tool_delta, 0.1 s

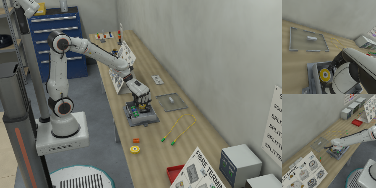R -27 919 1514, -1 100 2, 89 2 -46, 26, tips 21 34 176, 22 99 178, 9 64 89, -14 61 79, -31 59 72. Base. Camera 952, -2 48 88, 100 4 0

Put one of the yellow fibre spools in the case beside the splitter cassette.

R499500483500500499502t500498500i500501499m500499501r500500500l501500501 B500500500
